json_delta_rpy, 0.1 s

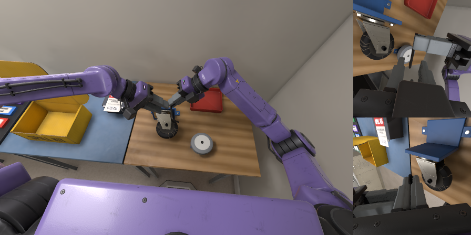R 447 52 192, -14 69 -71, 14 -69 -71, 5. L 404 86 220, 12 -69 -71, 13 -70 71, 30. Base. Head 5 60. Camera 116 6 659, 49 4 -87, 9 -100 0

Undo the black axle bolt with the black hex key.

{"right": {"grip": 0.00}}
